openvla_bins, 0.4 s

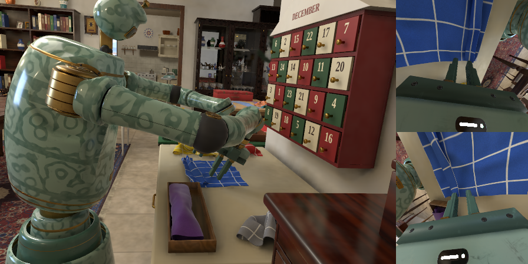R 59 139 934, -50 85 19, 86 45 24, 20. L 1 83 1160, -50 86 8, -86 -48 -17, 20. Base. Camera 1118, 6 -98 -21

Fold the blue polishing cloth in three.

145 118 128 125 139 88 46 148 117 129 140 136 88 46 128 128 128
